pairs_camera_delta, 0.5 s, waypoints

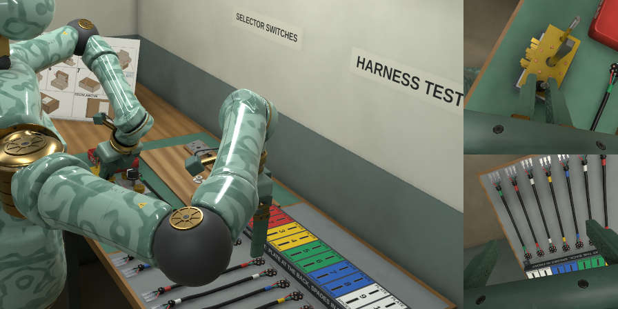R 12 132 996, -6 91 42, -48 -39 78, 110. L -322 48 1502, -45 60 66, 68 -26 69, 13. Base. Camera 764, 6 -91 -41

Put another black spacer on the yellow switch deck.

R: position x=+0 y=+0 z=+0 | L: position x=+0 y=-7 z=-3 grip=+15 | base forward=+0 left=+0 turn_left=+0.0
